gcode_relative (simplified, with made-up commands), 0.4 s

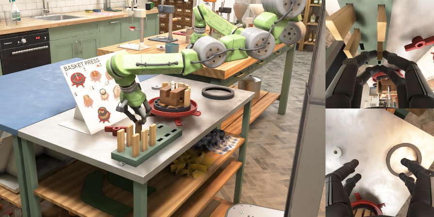R 479 -341 193, 5 -19 -98, -98 -21 -1, 89, tips 19 -52 147, 18 53 147, -18 53 147, -18 -52 147. L 535 375 113, -12 -44 -89, 97 -25 0, 6, tips 18 11 146, 18 -11 146, -18 -4 145, -18 6 145. Base. Camera 87 1549 630, 28 -89 -36, -95 -30 2

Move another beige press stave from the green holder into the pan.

T2 G91 G1 X-0.2 Y-0.7 Z7.2 A0.0 B0.0 C0.0 S0.0
